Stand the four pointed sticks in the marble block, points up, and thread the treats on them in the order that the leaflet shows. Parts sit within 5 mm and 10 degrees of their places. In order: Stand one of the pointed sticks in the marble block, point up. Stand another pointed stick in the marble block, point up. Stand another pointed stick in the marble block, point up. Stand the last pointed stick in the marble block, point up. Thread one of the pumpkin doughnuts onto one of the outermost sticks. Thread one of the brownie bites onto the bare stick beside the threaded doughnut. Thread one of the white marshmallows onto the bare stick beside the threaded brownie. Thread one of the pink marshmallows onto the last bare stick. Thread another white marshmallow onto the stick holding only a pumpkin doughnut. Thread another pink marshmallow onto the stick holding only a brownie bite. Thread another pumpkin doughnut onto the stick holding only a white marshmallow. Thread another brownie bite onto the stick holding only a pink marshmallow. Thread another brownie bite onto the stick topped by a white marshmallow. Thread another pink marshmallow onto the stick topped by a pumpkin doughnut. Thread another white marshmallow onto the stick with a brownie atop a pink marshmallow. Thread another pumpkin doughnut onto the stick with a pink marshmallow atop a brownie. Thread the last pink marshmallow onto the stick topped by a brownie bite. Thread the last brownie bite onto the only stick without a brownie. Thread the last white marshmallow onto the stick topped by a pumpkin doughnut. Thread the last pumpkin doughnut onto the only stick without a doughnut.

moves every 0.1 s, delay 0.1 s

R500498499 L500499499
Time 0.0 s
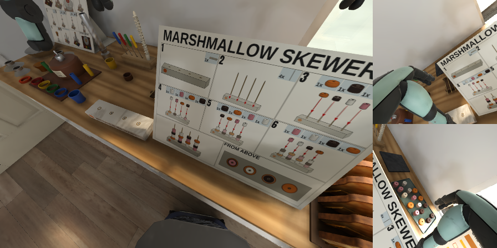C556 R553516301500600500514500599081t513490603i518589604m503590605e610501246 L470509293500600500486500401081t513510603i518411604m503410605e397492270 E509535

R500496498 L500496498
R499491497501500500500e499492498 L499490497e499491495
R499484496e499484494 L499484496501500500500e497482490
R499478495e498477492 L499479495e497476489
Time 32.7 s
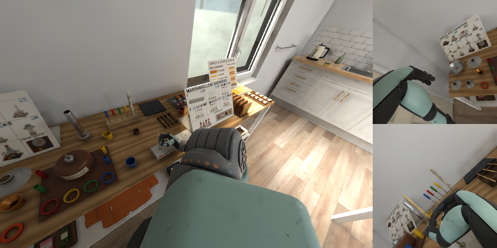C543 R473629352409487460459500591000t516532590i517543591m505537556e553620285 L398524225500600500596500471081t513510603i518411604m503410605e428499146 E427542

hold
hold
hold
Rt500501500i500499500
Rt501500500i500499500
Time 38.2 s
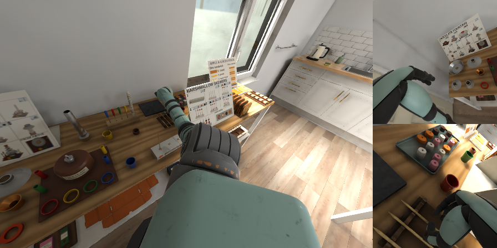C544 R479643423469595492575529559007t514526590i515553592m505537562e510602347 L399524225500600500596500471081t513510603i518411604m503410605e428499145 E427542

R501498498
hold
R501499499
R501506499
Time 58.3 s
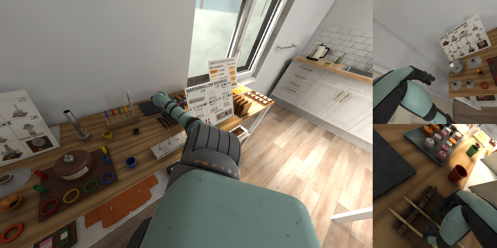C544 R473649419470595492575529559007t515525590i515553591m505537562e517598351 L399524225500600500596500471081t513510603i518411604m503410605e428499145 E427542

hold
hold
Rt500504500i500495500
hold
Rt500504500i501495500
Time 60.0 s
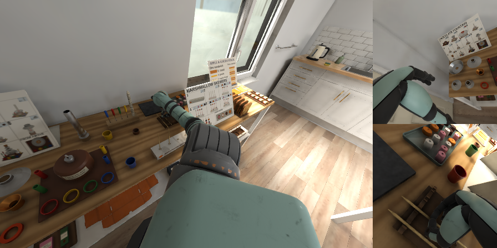C544 R473647419469595492576530558000t515531590i516543591m505537558e517598351 L399524225500600500596500471081t513510603i518411604m503410605e428499145 E427542

R501487499
R501490499
hold
hold
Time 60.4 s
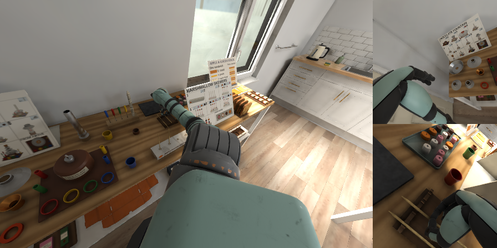C544 R473643419469595492576530558000t515531590i516543591m505537556e518597351 L399524225500600500596500471081t513510603i518411604m503410605e428499145 E427542

hold
R501486498501499501500
R503476495502498504500
R507480489505496508500
R509487483507494512500
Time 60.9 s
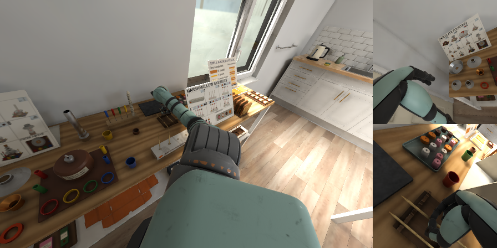C544 R474639418466594493574531560000t515532590i516543591m505537556e521597351 L399524225500600500596500471081t513510603i518411604m503410605e428499145 E427542

R510489481507494515500
R511490481507494516500
R511491481508493516500
R510491481508493515500
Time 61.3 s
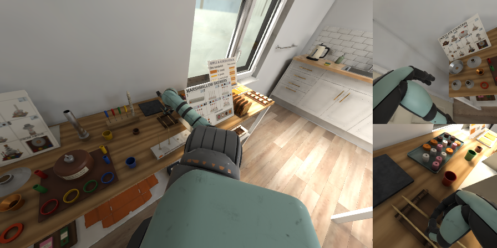C543 R477634411448586499561538569000t515532590i516543592m505537556e537603343 L399524225500600500596500471081t513510603i518411604m503410605e428499145 E427542

R510490481508493515500
R511490481508493516500
R511491481508493516500
R511491482508493515500
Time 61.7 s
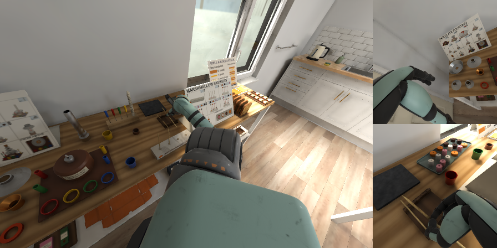C543 R481629404430571503544540580000t515532590i516543592m505537556e550607330 L399524225500600500596500471081t513510603i518411604m503410605e428499145 E427542

R510491482508493515500
R510491482508493516500
R510491482508493516500
R510491482508493516500
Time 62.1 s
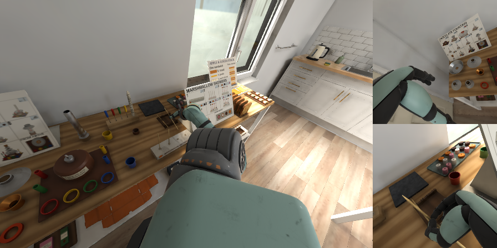C543 R484625396416554502527538588000t515532590i516543592m505537556e559610316 L398524225500600500596500471081t513510603i518411604m503410605e428499146 E427542

R510491482508493516500
R510492482508493516500
R510492482508494516500t501503498i500498499m500500499
R510492482508494516500
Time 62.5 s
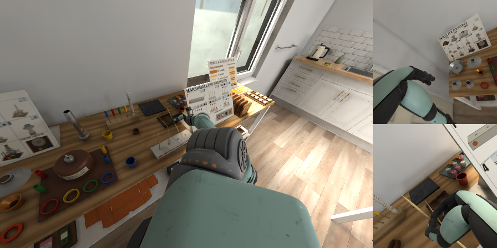C543 R488621389406533498509531595000t514532590i516543592m505537556e564611304 L398524225500600500596500471081t513510603i518411604m503410605e428499146 E427542

R510491483508493516500
R510491484508493515500
R509492484508494515500
R508494484508494515500
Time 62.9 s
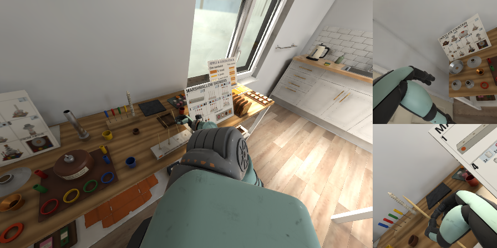C543 R492617381401512492494520598000t515532590i516543592m505537555e565612294 L398524225500600500596500471081t513510603i518411604m503410605e428499146 E427542

R505504488506495511500
R502514493503497506500
R501512497
R501504499500499501500
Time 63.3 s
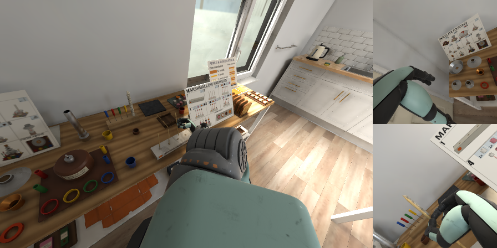C543 R494619376401497486485510598000t515532590i516543592m505537555e557618288 L399524225500600500596500471081t513510603i518411604m503410605e428499146 E427542

hold
hold
hold
hold
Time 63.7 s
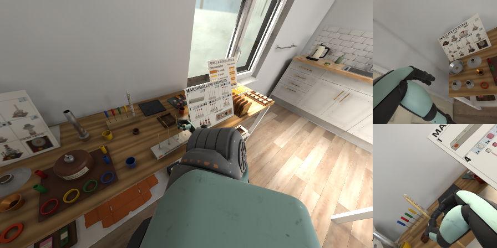C543 R495620376401496485484510598000t515532590i516543592m505537555e556618288 L398524225500600500596500471081t513510603i518411604m503410605e428499146 E427542

hold
R501499500
hold
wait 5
R500501497
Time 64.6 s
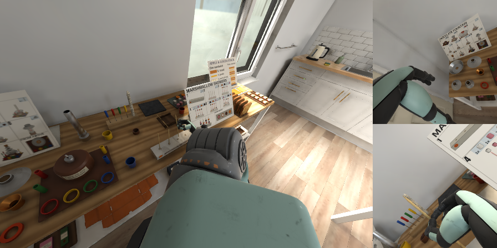C543 R495620376401496485484510598000t515532590i516543592m505537555e556618288 L399524225500600500596500471081t513510603i518411604m503410605e428499146 E427542

R499503494
R499503494
R500502495
R500502497
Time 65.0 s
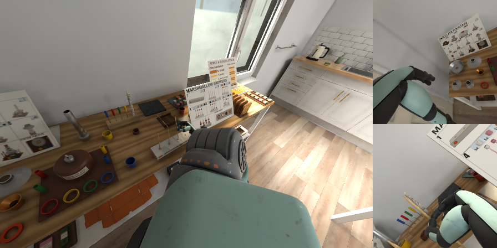C543 R494622374401496485485510598000t515532590i516543592m505537555e556618287 L399524225500600500596500471081t513510603i518411604m503410605e428499146 E427542

R500501498
R499501500
R499501500
R499501500
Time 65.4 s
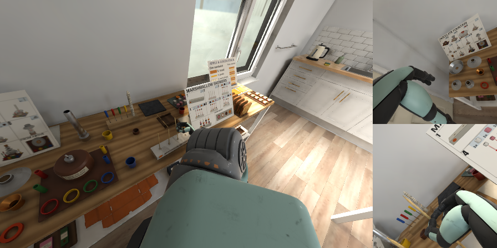C543 R494623374401496485484510598000t515532590i516543592m505537555e555619286 L399524225500600500596500471081t513510603i518411604m503410605e428499146 E427542

R499501501
R499501501
R499501500
R501501499
